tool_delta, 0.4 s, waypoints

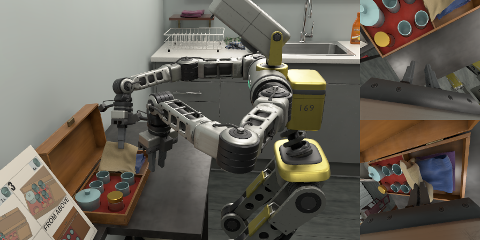R -221 568 1155, -5 92 -40, 13 40 91, 4. L -84 539 958, -12 98 13, 74 0 67, 26. Base. Camera 1452, -1 38 92, 100 3 0

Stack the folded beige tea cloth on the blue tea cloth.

R500528508503500500502 B500500500
